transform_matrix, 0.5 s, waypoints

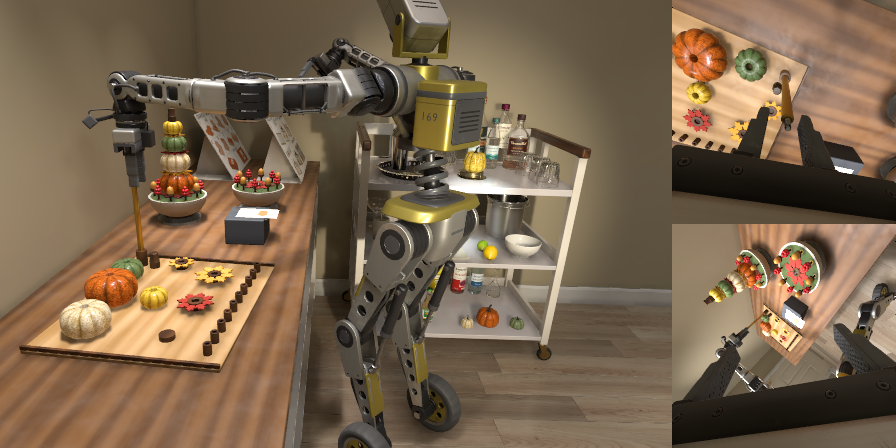R 557 -97 395, -12 75 -65, -26 -65 -71, 110. L 338 647 226, 0 -1 -100, 74 -67 1, 35. Base. Camera -742 1089 520, 66 -67 -34, -71 -71 4
right matrix: 0.957 -0.263 -0.121 0.557 -0.085 -0.654 0.752 -0.097 -0.277 -0.709 -0.649 0.395; gripper: 0.110
left matrix: 0.671 0.741 0.002 0.338 0.741 -0.671 -0.006 0.647 -0.003 0.006 -1.000 0.226; gripper: 0.035
base: 0.000 0.000 0.000

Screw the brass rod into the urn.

left matrix: 0.671 0.741 0.003 0.345 0.741 -0.671 -0.004 0.653 -0.001 0.005 -1.000 0.199
